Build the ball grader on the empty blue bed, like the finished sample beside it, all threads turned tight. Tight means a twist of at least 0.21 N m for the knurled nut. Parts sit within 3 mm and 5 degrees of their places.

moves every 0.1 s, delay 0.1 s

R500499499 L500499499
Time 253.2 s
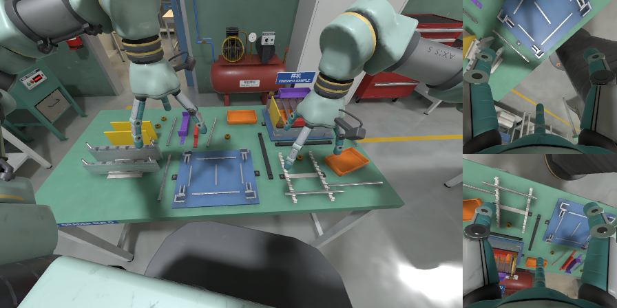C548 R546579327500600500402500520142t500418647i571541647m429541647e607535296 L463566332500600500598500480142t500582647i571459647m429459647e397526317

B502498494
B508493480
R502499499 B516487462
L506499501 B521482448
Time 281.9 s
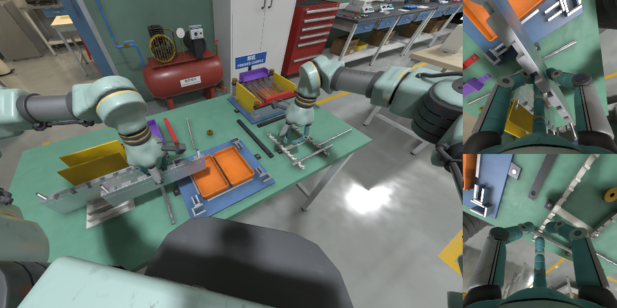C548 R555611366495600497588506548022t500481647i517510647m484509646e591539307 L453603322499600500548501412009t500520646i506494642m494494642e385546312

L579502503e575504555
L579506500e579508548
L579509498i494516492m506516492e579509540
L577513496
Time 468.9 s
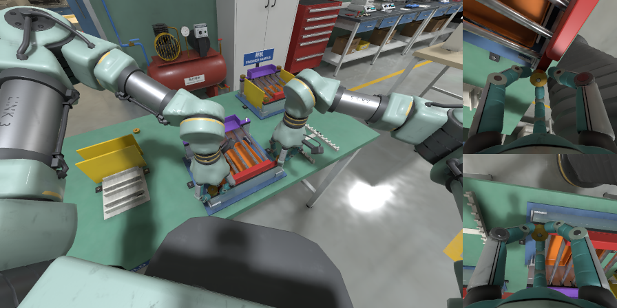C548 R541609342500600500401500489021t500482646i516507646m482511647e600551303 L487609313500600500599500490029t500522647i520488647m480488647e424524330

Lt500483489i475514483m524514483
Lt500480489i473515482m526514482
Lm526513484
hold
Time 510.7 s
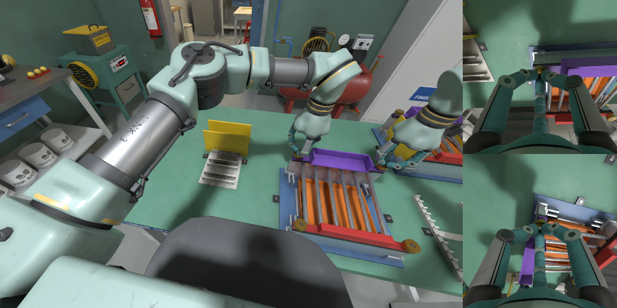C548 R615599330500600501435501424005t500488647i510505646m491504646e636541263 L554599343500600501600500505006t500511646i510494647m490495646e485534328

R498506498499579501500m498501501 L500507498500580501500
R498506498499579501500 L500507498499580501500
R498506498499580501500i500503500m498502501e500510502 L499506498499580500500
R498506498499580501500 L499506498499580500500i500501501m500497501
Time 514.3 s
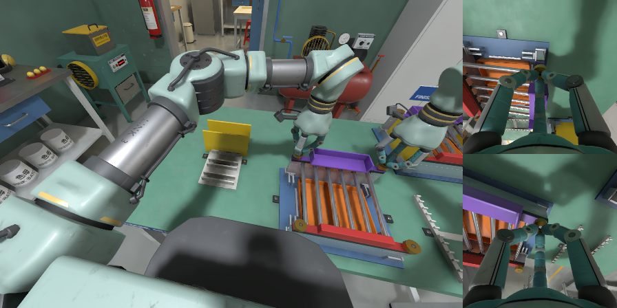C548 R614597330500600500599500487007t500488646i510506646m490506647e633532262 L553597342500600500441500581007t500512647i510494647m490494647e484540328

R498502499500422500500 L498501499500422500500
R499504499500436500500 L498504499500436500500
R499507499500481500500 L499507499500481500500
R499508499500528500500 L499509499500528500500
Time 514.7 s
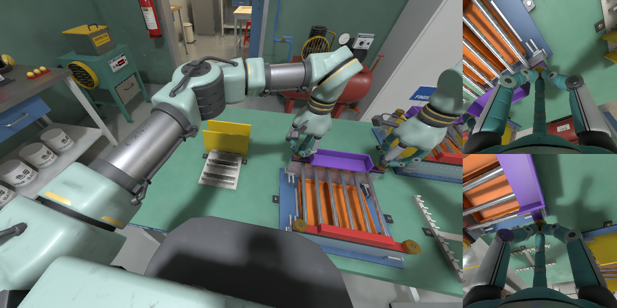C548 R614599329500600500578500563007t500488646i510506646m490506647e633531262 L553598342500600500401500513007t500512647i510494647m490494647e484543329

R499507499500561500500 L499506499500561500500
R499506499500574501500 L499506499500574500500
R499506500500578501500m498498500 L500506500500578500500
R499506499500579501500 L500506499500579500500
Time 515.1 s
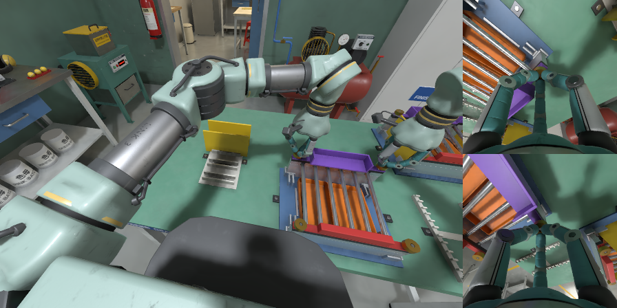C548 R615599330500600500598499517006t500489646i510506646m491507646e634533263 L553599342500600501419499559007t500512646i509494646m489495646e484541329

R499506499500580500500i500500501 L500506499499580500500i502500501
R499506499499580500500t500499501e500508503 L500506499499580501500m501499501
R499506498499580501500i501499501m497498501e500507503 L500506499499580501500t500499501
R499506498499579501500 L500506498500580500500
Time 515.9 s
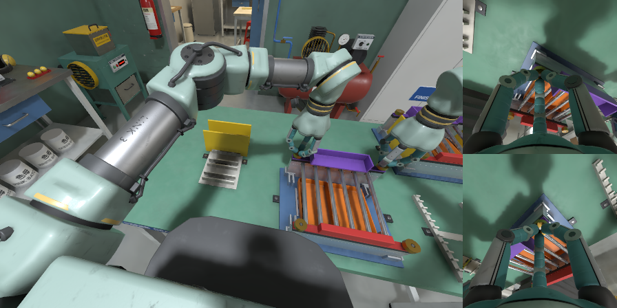C548 R615599330500600501485501401007t500489646i511505646m490504646e635538263 L554599343500600501582499557006t500511647i510494647m491494647e485534328

R499506498500580501500i499501501m499501501 L498507498499579501500
R498506498500580501500t500499501i499502501m499501501 L498507498500580501500t500500499
R498506498499580501500m499502501 L498507498500580501500i501499500m499499500
R498507498499579501500i499503501m500502501 L498507498500580501500
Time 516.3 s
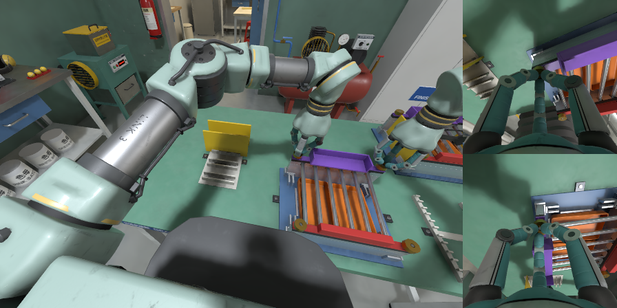C548 R615599330501600501413501450007t500488647i510504646m489504646e635542263 L554599343501600501596500472006t500511646i510494646m491495646e485533327

R498507498499579501500t500500501 L498506498500580501500t500501500
R498507498499579501500i499504501m500502501 L498506499500579501500t500501501i501499501
R498507498499580501500 L498506499500579501500m500499500
R498507498499580501500m500502501 L498506499499579501500i500500501
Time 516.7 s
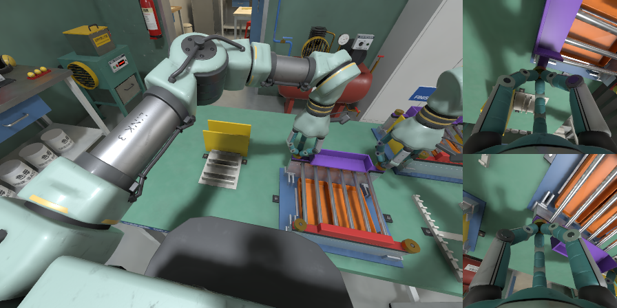C548 R615599330501600501407500536007t500488647i509505647m489505647e636545263 L554599342500600501538501408006t500510646i510494646m491495646e485531327

R497507498499580501500 L498506499500580501500t500501500i500501500
R497507499500572501500i501502501 L498506499500573501500m500501500
R497507499500550501500 L498506499500550501500
hold
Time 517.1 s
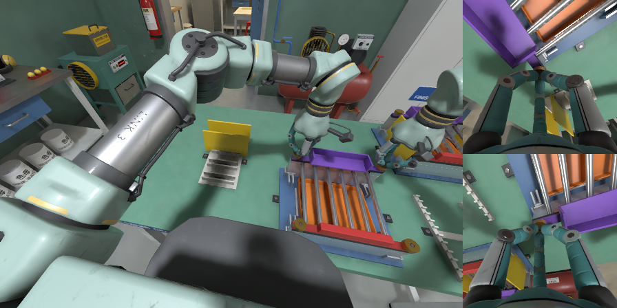C548 R615599330501600500458500591007t500488647i509506647m489505647e636548264 L553599342501600501463501407006t500510645i509494646m491495646e485530327

Rm501502500 L498505499499510501500
Ri502502500m501503500
Rt500500499
R497507499499501501500t500499500i503501500
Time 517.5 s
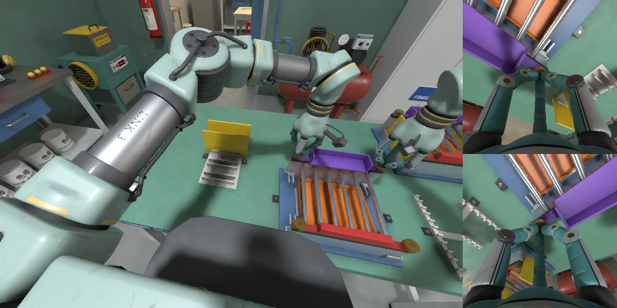C548 R615599330501600501479500598007t500489647i509507647m489506647e636549264 L553599342500600500444500417006t500511645i509494645m491495645e485530326

Rt500499500m502502500 L498505499500501500500
Rt500500501i502500501
Ri502500501m502503501
R497506499 L498505499500500500500m500500501
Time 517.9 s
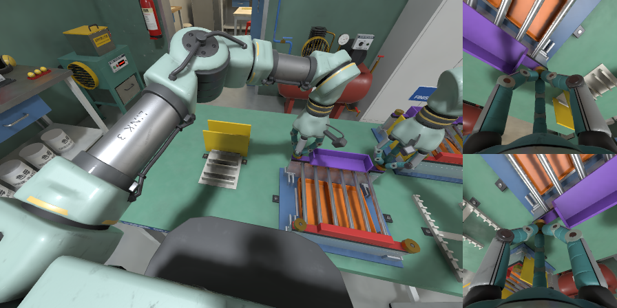C548 R615599330501600500479500598008t500488647i510507646m489505647e635549264 L553599342500600501443501418005t500511645i509494645m491495645e485530326

R497499499500483501500i502499501 L498498499500483500500t500501501i501500501
R496488499499458500500i501499501e499486500 L498487500499459500500t500503501i502500501m498499501e502499499
R497488499500437500500e499482499 L498487499499438500500t500504501i503499501m496498501
R497493499500427500500i499499499m501501499 L498493499500427500500
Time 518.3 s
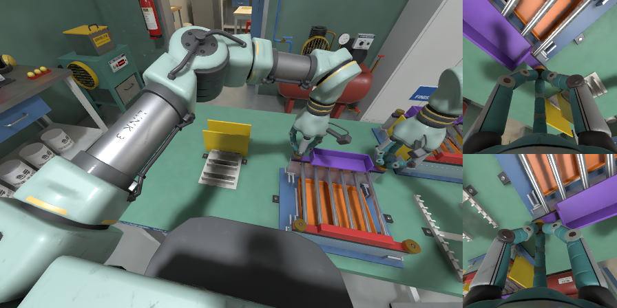C548 R614597330500600500446500584009t500488647i512506648m491508647e635545263 L553597342500600500476500403009t500513646i511494646m489494646e484529325

R498500497500424500500t500500499m500498499 L498501497500423500500i502499500
R499502498500422500500i499500499m499498499 L499503497500422500500t500499500i499501500m501501500
R500501499500422500500i499500500 L499501498500422500500i498501499m502501499
R499499499500422500500 L499499500500422500500t500499500i499500500m501500500
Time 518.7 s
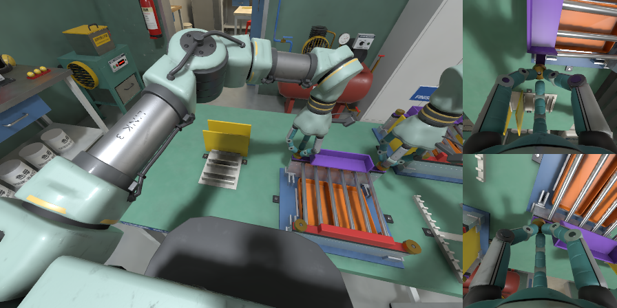C548 R614598329500600500401500512007t500488646i510506646m491506646e635542262 L553598342500600500560500420011t500514646i512494646m488494646e484530326

R499499499500422500500 L498499500501422500500i499500500m501501500
R498498499500422500500 L498499499501422500500m500500501
R499498499500422500500 L498499498500422500500t500499500m501500500e501511502
R499498499500422500500 L499499498500422499500
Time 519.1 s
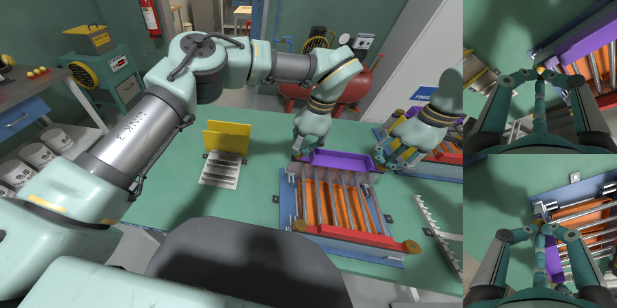C548 R614598329500600500421500438007t500488646i510506647m490506646e635540262 L553598342500600500599500485010t500513646i511494646m489494647e484531326

R499499499500422500500 L499499499500421499500m502501499
R499499499500422500500 L499499499500421500500i499501500
R499498499500422500500 L499499499500422500500
R499498499500422500500 L498499499500422500500m500500501
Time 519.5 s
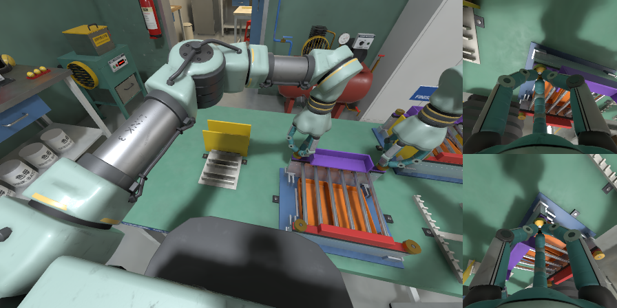C548 R614598329500600500510500400007t500488646i510506647m490506646e635537262 L553598342500600500565500576007t500512646i510494646m491494646e484534327

R499498499500422500500 L498499499501422500500t500499500m501500500
R498498499501422500500 L498499499500422500500m499500500
R498499499500422500500 L498499499500422500500
R499499499500422500500 L499499499500422500500m499500500
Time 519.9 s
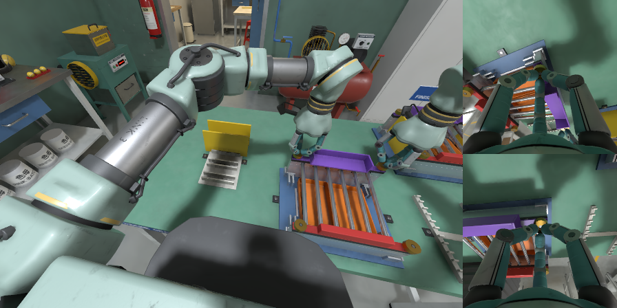C548 R614598329500600500584500445007t500488646i510506647m490506646e634534262 L553598342500600500482500598007t500512646i510495646m490494646e484536328

R499498499500422500500 L499499499500422500500
R499498499500422500500e497491503 L499499499500422500500e503514500
R499500499500422500500 L499500499500422500500
R498503499500423500500 L498503499500423500500
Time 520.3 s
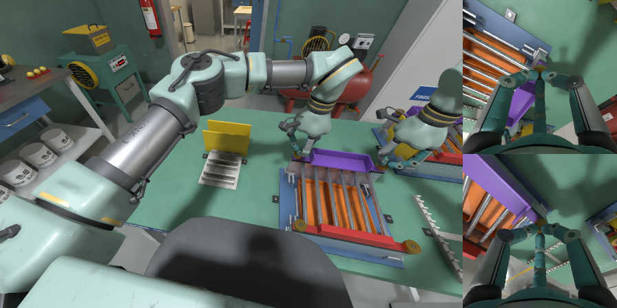C548 R614598329500600500595500531007t500488646i510506647m490506646e633532262 L553598342500600500412500548007t500512646i510495646m490494646e484540328

R499506499500457500500 L498506499500457500500
R499508499500505500500 L498509499500506500500
R499507499500548500500 L499508499500548500500
R499506499500570500500 L499507499500569500500
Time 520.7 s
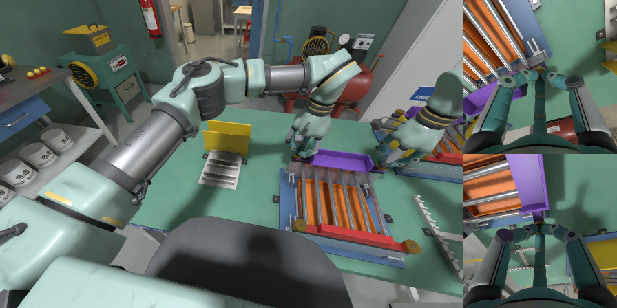C548 R614599330500600501588500547007t500488646i510504646m491507646e634532262 L553599342500600500405500532007t500511646i509494646m490495646e484542329

R500506499500577500500m499498501 L499507499500577500500i501500501
R500506499499579501500i500502501 L499507499500579500500t500500501m501499501
R499506498499579501500 L499507499500580500500
R499506498499580501500i500503501m498497501 L499507499500580501500i500501500m501500500
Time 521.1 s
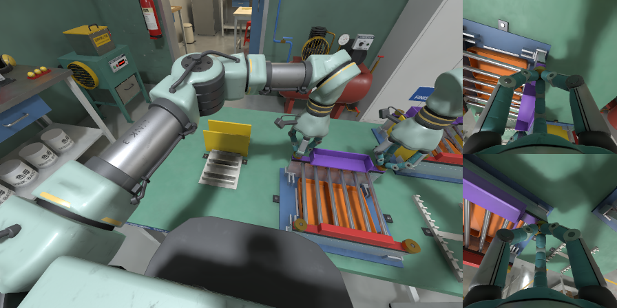C548 R615599330500600501593500463006t500488646i510504646m492507646e635535263 L554599342500600501463499593006t500511646i509494646m490495646e484538329

R499506498499580501500 L499508499500580501500t500499500i499501500
R499506498499580501500i500504501m497497501e501508501 L499508498499580501500
R499506497499580500500m496497502 L499507498499580501500m501500500
R498506497499580500500t500501500i499505502 L499507498499580501500
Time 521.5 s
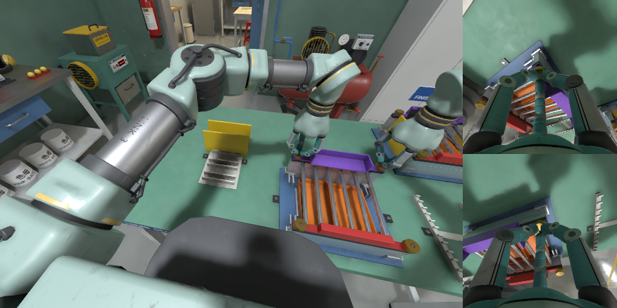C548 R615600331500600501529501404006t500488647i511504646m492506646e635537263 L553599343500600501549499587006t500511646i509494646m490495646e484535328

R498506498499579500500m495498502 L499508498499580501500e503501498
R498505498500579501500m494498502 L499508498499579501500e503504499
R498506498500579501500i499506502 L499508498500579501500
R497506498500580501500t500502499i500507502m493499502 L498508498500580501500
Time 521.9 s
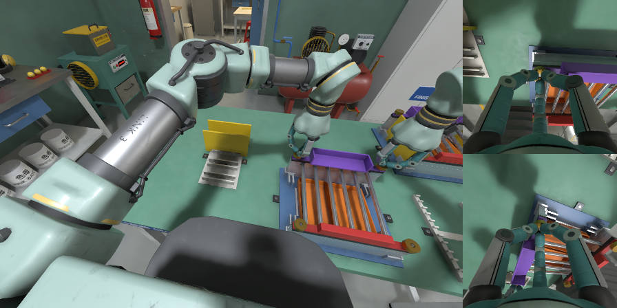C548 R615599330500600501444501417005t500487647i510503646m492504646e635539263 L554599343500600501599500517006t500511646i509494646m490495646e485534328

R497506498499580501500t500503499 L498508498499580501500
R497506499499580501500i500508503m493501503 L498508498499580501500
R497505499499579501500t500504499i501508503 L498508498499580501500
R497506499499579500500 L498508498500580501500
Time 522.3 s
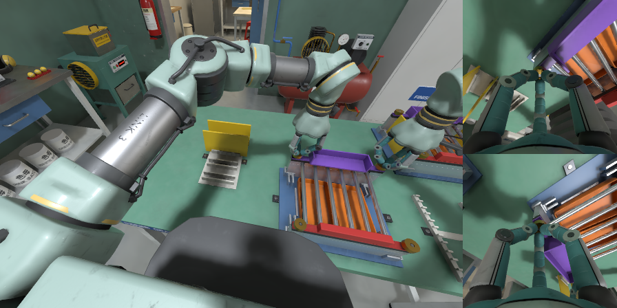C548 R615600330500600501402500481006t500487647i508504646m491503646e635542263 L554599343501600501582500442006t500511646i509494646m490495646e485532327

R497506499499579500500t500505498i502508503m494502503 L498508498500580501500
R497506499500580500500i503508503m494503503 L498507499500580501500
R498506500500580501500t500505498i504508503 L498507499500580501500i500501500
R498506500500579501500m494504503e500511501 L498507499500579501500
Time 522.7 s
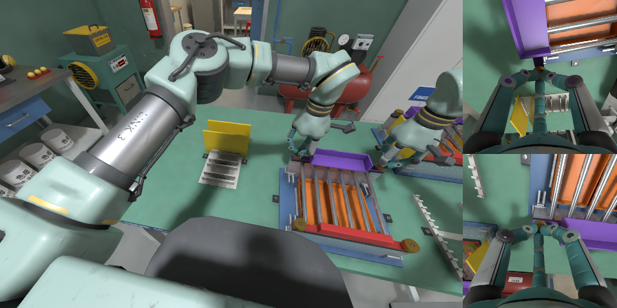C548 R615599330501600501424500565006t500487648i507505646m490503646e636545264 L554599343501600501506501400006t500511646i509494646m490494646e485531327

R498506500499562501500t500506497i505507503m495505503e500510501 L498507500500562501500
R498506500499537500500i506507503e499507503 L498507500500538501500
R498506500499516500500i507506503m495505503e499506503 Lt500501500
Re499504502
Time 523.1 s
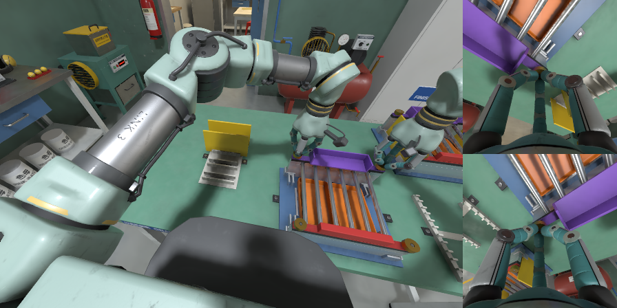C548 R615600330500600501477500597006t500488647i507507646m489504646e636548264 L554599343501600501445501416006t500511646i509494646m490494646e485530327

Ri508505503m495505503
Ri508505504 Lt500499500i499501500
Ri508504504m496505504
R499502500499493500500i508504504m496506504 L498504499499493501500
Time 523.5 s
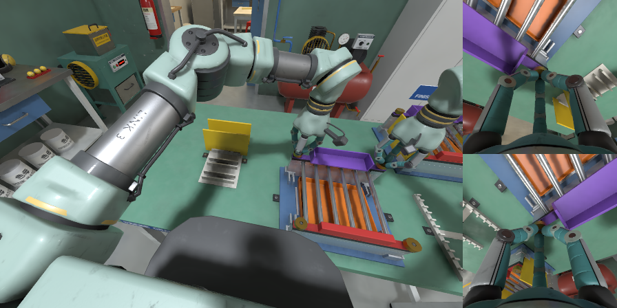C548 R615598330500600501479500598007t500488647i508508646m489505646e636547264 L554598343500600501443501418006t500511646i509494646m490495646e485529326

R499493500499471500500i509503504 L498493500499471500500t500501500i501500500
R499487501499448500500 L498487500500448500500t500502500i502500500m499499500
R499491500500431500500t500499500i508501503 L498490500500431500500t500503500i503499500m498499500
R498497498500425500500t500497502i499498499m501499499 L498497498500425500500
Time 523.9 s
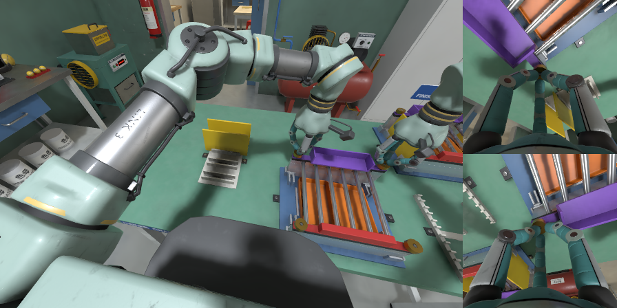C548 R614596330500600500437500578013t500492645i516510650m486510650e635543262 L553596342500600500486500401008t500512646i511494646m490494646e485527325

R499501497500423500500i495496497m504496497 L498501497500422500500
R499501498500422500500t500498501i494496497 L499501498501422500500i499500500m500501500
R499500499500422500500 L499500499501422500500m501501500
R499499500500422500500 L499500499500422500500i500499500m499500500
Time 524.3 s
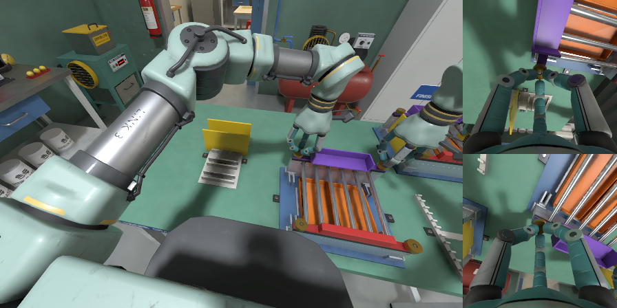C548 R614597330500600500400500501008t500489647i511506647m489506647e635541262 L553597342499600500568501427010t500513646i511494646m489494646e485528325

R498499499500422500500 L499499499500422499500i499500500m501500500
R499498499500422500500 L498499499500422499500
R498498499500422500500 L498499499501422500500e501510502
R499498499500422500500 L498499498500422500500
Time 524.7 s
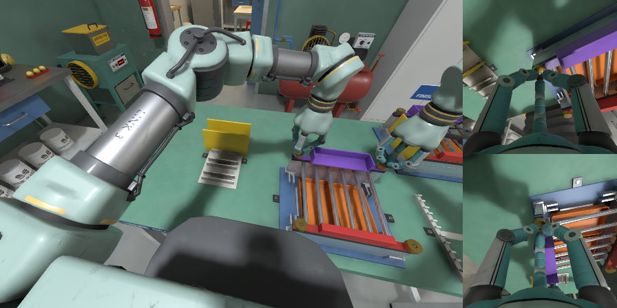C548 R614597329500600500437500423007t500489647i511506647m490506647e635538262 L553597342500600500600500507009t500513646i511494646m490494646e484530326

R499499499500422500500 L499499498500422500500
R499499499500422500500 L499499499500421500500i499501500
R499498499500422500500 L499499499500422500500
R499498499500422500500 L499499499500422500500
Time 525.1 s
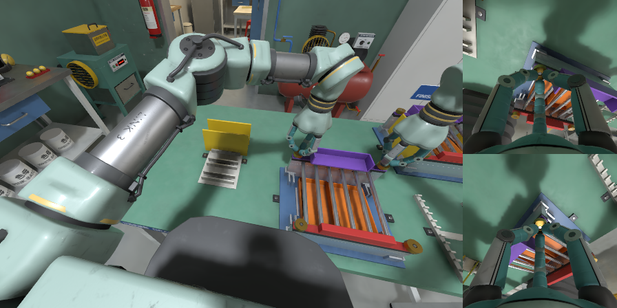C548 R614597329500600499510499400007t500489647i511506647m490506647e634536262 L553597342500600500565500576009t500513646i510494646m490494646e484532326

R499498499501422500500e497490502 L498499499501422500500m501501500
R498499499500422500500 L498499499501422500500
R499498499500422500500 L498499498501422500500
R499498499500422500500 L499499498500422499500m500500501
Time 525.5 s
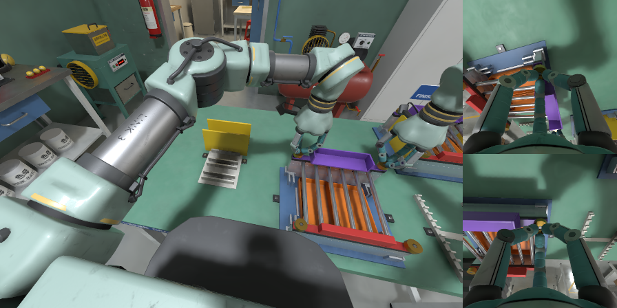C548 R614597330500600500589500455007t500489647i511506647m490506647e634532262 L553597342500600500471500596007t500513646i510495646m491495646e484534327

R499499499500422500500 L499499499500422499500i499500500m501500500
R499499499500422500500 L499499499500422499500
R498501499500421500500 L498501499500422500500
R498504499500436500500 L498504499500436500500
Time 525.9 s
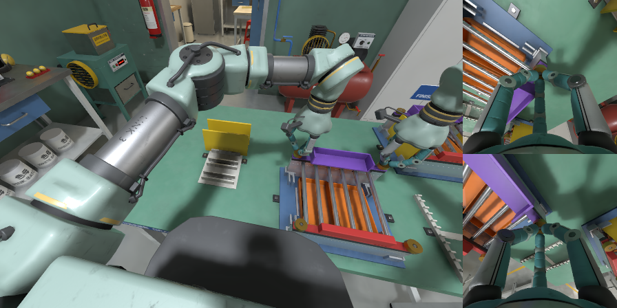C548 R614597330500600500591500541007t500489647i511506647m490506647e633531262 L553597342500600500407500538007t500513646i509495646m491495646e484536328

R499507499500481500500 L498508499500481500500
R499508499500528500500 L499509499500528500500
R499507499500561500500 L499507499500561500500
R499507499500574500500i499500500 L499507499500574501500i500501500
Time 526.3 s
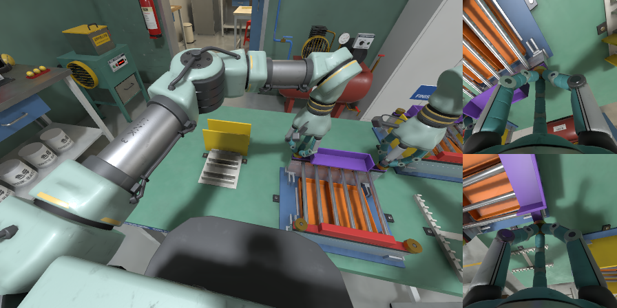C548 R615598330500600501592499538007t500489646i511506647m490507646e634532263 L554598342500600501409500541006t500514646i508495646m491496646e484537328

R499507499500578501500 L499507500500578501500
R499507499499580501500i499500500m500499500 L499507500500579501500
R499507499499580501500 L498507500500579501500
R499507499499580501500t500499500i498500500m500498500e501508501 L498507500500579501500
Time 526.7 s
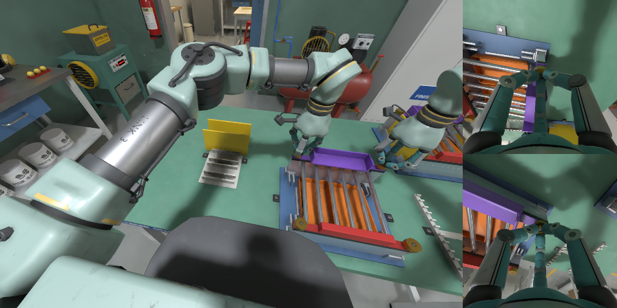C548 R615598331500600501588500453007t500489646i511506646m490507646e634535263 L554599342500600501473500596006t500514646i508495645m491497645e485534328

R499506498499580500500t500498501 L499507500500580501500
R499506498499580500500m500498501 L499507500500580501500
R499506498499579501500m500498501 L499506500500580500500
R499506498500579501500 L499506500500580500500
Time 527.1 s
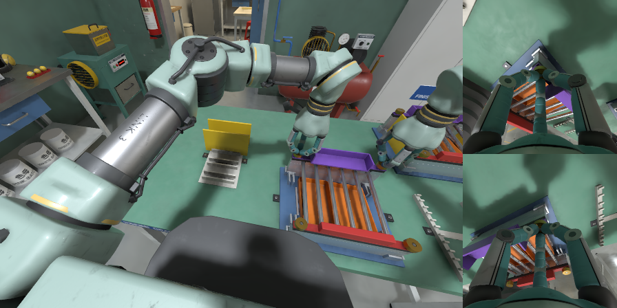C548 R615598331501600500529500404006t500489646i511505646m491506646e634535263 L554599342500600500549500587006t500514646i509495645m491497645e485533327

R499506499500580501500i497501501 L499506500500580500500
R499506499500580500500i498502501m498498501 L500506499500580501500
R499506499499580500500m497498501 L500506499500580501500
R499507499499579501500 L500506499500579501500
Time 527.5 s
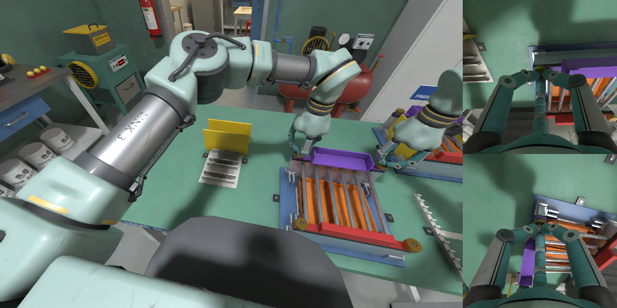C548 R615598330501600501435501424005t500488647i509504646m492505646e635539263 L554599343500600501600500505006t500514646i508495645m492497645e486531327

R499507499499579501500i499503501m497499501 L499506499499579500500
R499507499499580501500m497499501 L499506499499580500500
R498507499499580500500t500499501i499504501m497500501 L499506499499580500500
R498507499499580500500e500510502 L499506498499580500500
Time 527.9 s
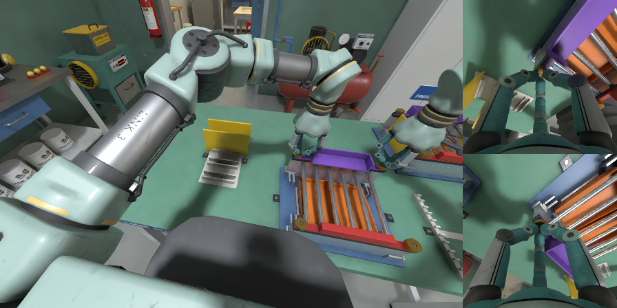C548 R615598331500600501400500492005t500488647i509504646m491504646e636542263 L554599343500600501575500433006t500514646i508495645m492497645e486530326

R498507498500579501500i500504501m497501501 L499506498500580501500
R498507498500579501500i501504501m496501501 L499506498500580501500
R498507498500580501500t500500501 L499506498500580501500
R498507499499573501500i503503501m497502501 L499506498499572501500
